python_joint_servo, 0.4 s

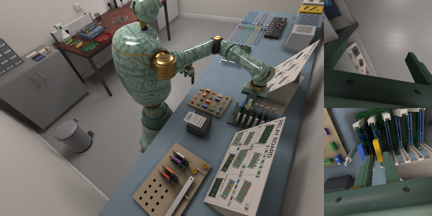R joints 96 -9 93 98 58 106 -153, 412 -509 972, 0 1 -100, 50 -87 -1, 21. L joints 14 -3 -22 91 42 -122 65, 398 105 706, 0 0 -100, 0 100 0, 110. Torso joints 326. Base. Camera -166 -869 1697, 16 62 -77, 89 -42 -15
right.servo_j([1.671, -0.152, 1.616, 1.706, 1.014, 1.857, -2.669])
right.gripper.move(0.021)
left.servo_j([0.251, -0.047, -0.391, 1.592, 0.741, -2.135, 1.132])
left.gripper.move(0.110)
torso.move(0.326)
base.move(0.000, 0.000, 0.000)

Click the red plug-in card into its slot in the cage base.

right.servo_j([1.736, -0.096, 1.602, 1.948, 0.952, 1.865, -2.711])
